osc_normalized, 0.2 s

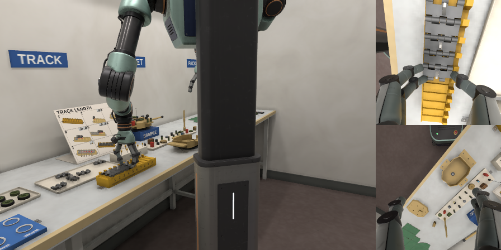R 608 -127 338, 0 0 -100, 0 100 0, 126, tips 0 -75 146, 12 74 147, -12 74 147. L 241 326 55, -4 1 -100, 66 75 -2, 47, tips 0 32 145, 12 -36 147, -12 -28 146. Base. Camera -902 309 441, 96 -22 -20, -23 -97 -3

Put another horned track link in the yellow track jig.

[0.000, 0.000, 0.000, 0.000, 0.000, 0.000, -1.00, 0.000, 0.000, 0.000, 0.000, 0.000, 0.000, 0.000, 0.000, 0.000, 0.000, 0.000, 0.000, 0.000, 0.000, 0.000, 0.23, 0.000, 0.044, 0.006, 0.000, -0.052, 0.006, 0.000, -0.021, 0.002, 0.000, 0.000, 0.000]
